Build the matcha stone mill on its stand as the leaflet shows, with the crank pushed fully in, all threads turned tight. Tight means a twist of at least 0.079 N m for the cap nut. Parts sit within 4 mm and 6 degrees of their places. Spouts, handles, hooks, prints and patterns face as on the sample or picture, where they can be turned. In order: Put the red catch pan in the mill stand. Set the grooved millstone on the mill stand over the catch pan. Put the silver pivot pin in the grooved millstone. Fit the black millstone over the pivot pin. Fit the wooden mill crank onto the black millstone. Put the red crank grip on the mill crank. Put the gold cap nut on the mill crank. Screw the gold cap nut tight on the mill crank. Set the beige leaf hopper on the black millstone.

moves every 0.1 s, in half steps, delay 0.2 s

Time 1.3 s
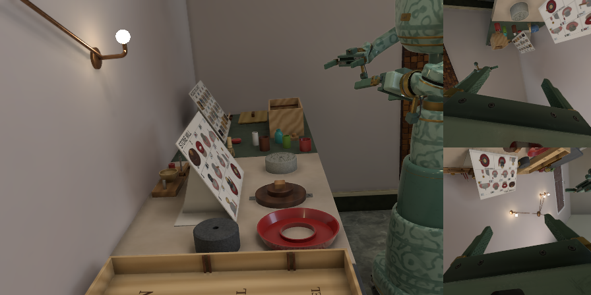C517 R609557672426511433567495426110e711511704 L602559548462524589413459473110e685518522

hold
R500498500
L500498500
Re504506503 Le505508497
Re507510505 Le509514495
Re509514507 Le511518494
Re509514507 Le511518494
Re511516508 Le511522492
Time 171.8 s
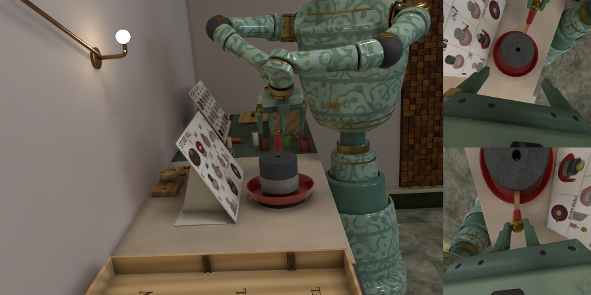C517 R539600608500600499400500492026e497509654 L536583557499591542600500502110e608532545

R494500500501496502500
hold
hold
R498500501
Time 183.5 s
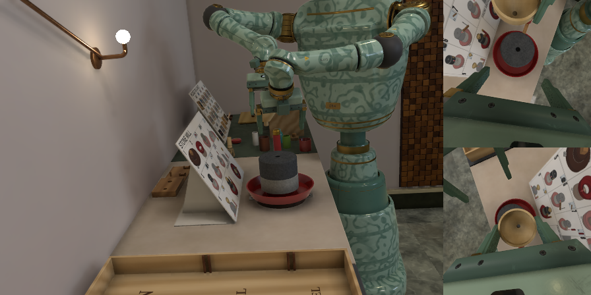C517 R529579583491590458402500521070e495501660 L536583557499591542600500502110e608532545

R521562485
R511534491
hold
hold
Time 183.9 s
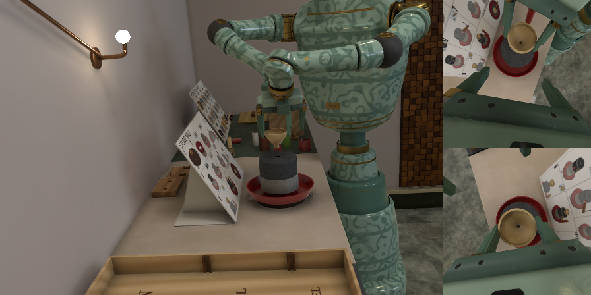C517 R535596578493590457401500517070e498514651 L536583557499591542600500502110e608532545

hold
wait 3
R498502501
R497506500
R496510498
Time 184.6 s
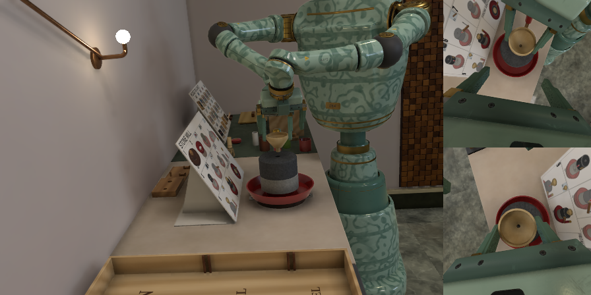C517 R536597577493590457401500517070e498515650 L536583557499591542600500502110e608532545

R496514498
R496516498e503506495
R499518498
R500518500
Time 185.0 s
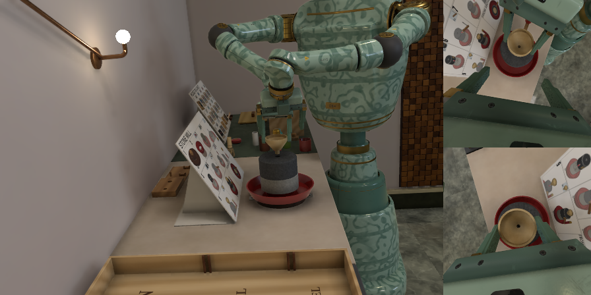C517 R535600577492590457401500517070e498517650 L536583557499591542600500502110e608532545

R500520503
R500516500
R500512500
hold
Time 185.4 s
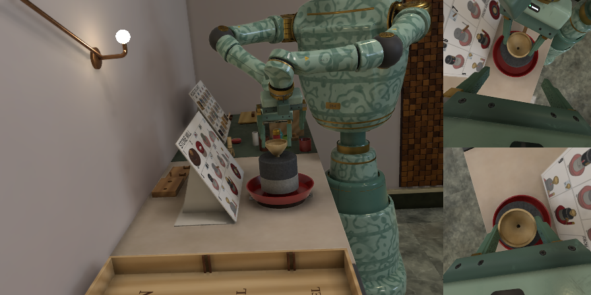C517 R535604576493590457401500517070e499519649 L536583557499591542600500502110e608532545

hold
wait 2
R500500503
R501500504
hold
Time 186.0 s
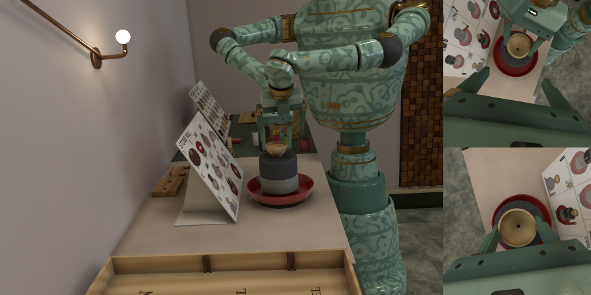C517 R535605576493590457401500517070e499520649 L536583557499591542600500502110e608532545

R501500504
hold
hold
hold
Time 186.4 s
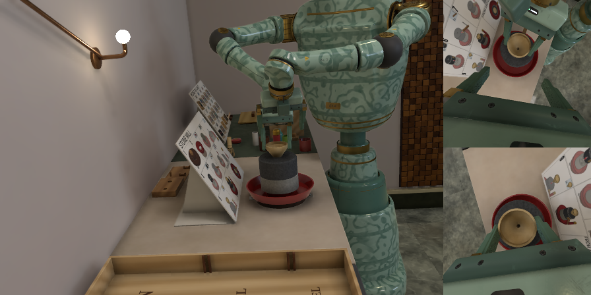C517 R535605577493590457401500517070e499520649 L536583557499591542600500502110e608532545

L498524504500500500474
L498552507
L496578511500502500500
L495594512
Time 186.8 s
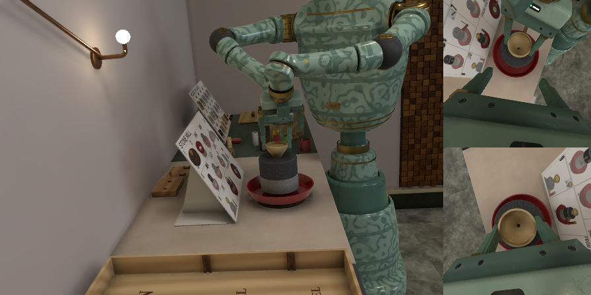C517 R535605577493590457401500517070e499520649 L536587557499591542600500502085e608533545

L496604517
L496602517
L497586515498502501500
L498564513
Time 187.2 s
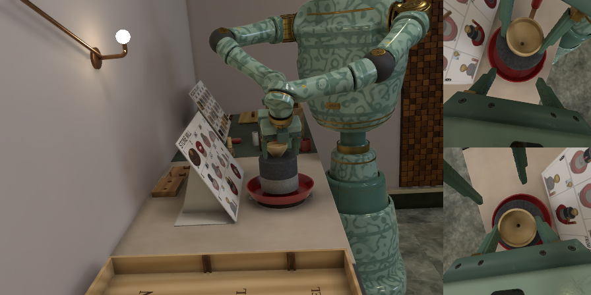C517 R535605577493590457401500517070e499520649 L535607560500590543600500501084e605543551

L498534507
hold
L500500500
hold
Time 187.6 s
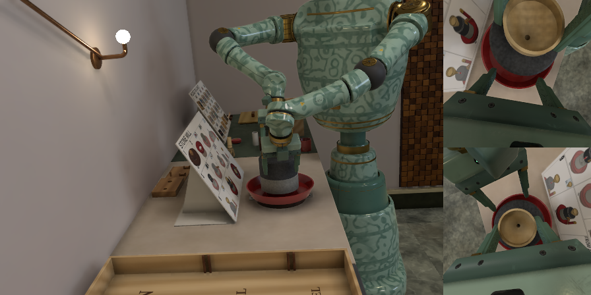C517 R535605577493590457401500517070e499520649 L535618562500591542600500500084e602549558

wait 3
L500498506
L501498510
L500500513
L500500516
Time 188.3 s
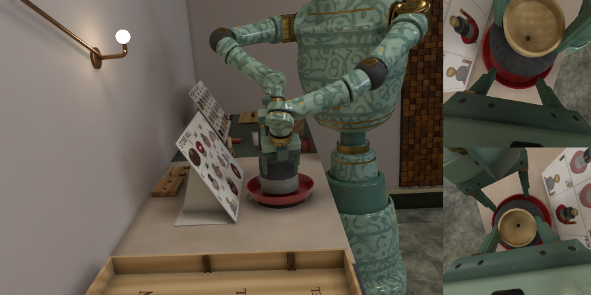C517 R535605577493590457401500517070e499520649 L535618562499591542600500500084e602549557

L500500516
L500498513
L501498510
L501498510
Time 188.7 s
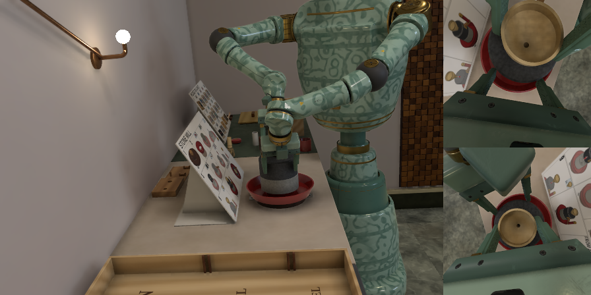C517 R535605577493590457401500517070e499520649 L535618565500591542600500500084e603550557

hold
R501500502
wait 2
R501500502500500500517 L500500500502500499516
R501496502 L500498494
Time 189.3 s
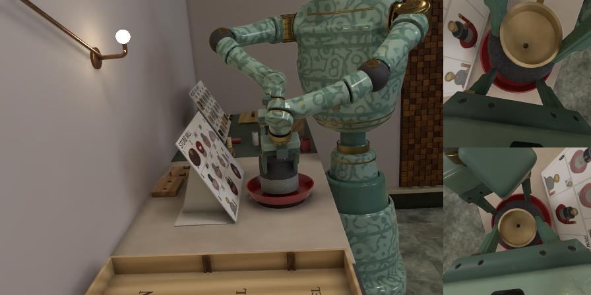C517 R535605577492590457401500517070e499520649 L535618566499591542600500501084e604550556

R501474502 L500492484
R502446499 L500484476
R502422499 L499468472
R500408500 L501456467
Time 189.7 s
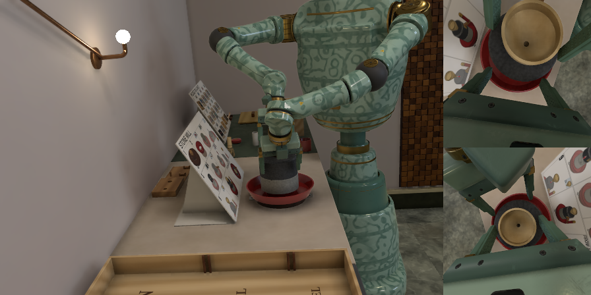C517 R535603577492590457402500517087e498519650 L535618564500591542600500501100e603550557

R500414500 L500444466e502466480
R502432499e503446510 L501440467e503462479
R502464499 L501448473
R501486502 L500460479
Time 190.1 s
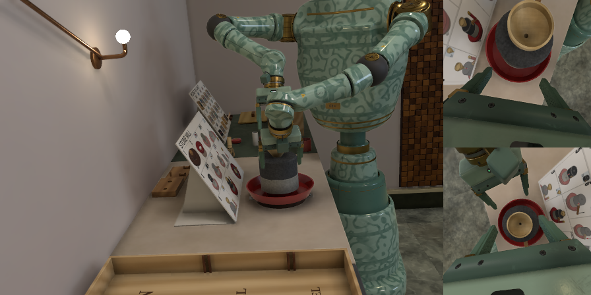C517 R535586577492590457401500517087e498507652 L535609557500591542600500501100e603545554

L501478489
L500490497
hold
hold
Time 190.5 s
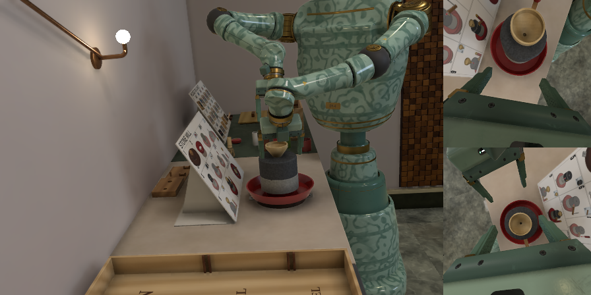C517 R535581577492590457402500517087e498502653 L535601553500591542600500501100e602540552

hold
hold
hold
hold
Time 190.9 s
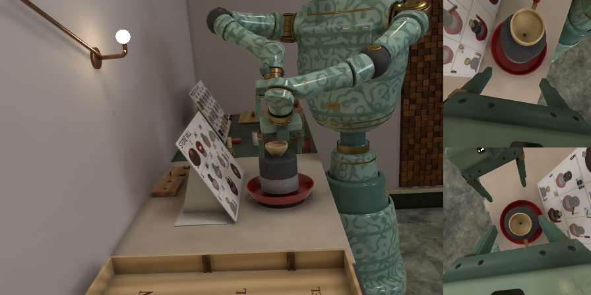C517 R535582577492590457402500517087e498503653 L535601553500591542600500501100e602539552

hold
hold
hold
hold
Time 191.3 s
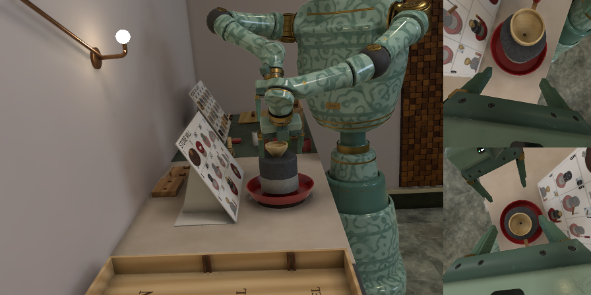C517 R535582577492590457402500517087e498503653 L535601553500591542600500501100e602539552

done
